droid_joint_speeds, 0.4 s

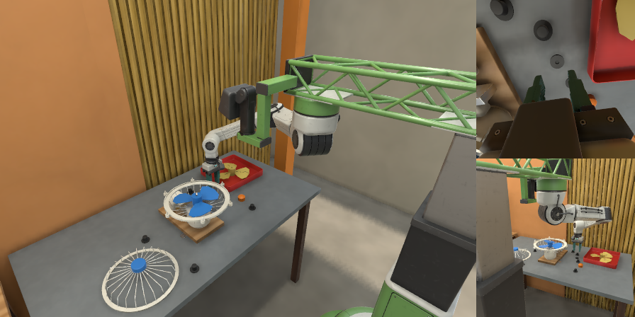R joints 39 85 -113 78 -90 66 -141, 848 16 84, 0 1 -100, 3 -100 -1, 40. Torso joints 450. Base. Camera -92 765 873, 62 -62 -48, -71 -71 -1

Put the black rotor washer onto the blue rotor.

[-0.05, -0.14, -0.07, -0.17, -0.06, -0.10, -0.34, 0.57, 0.000, 0.000, 0.000, 0.000]
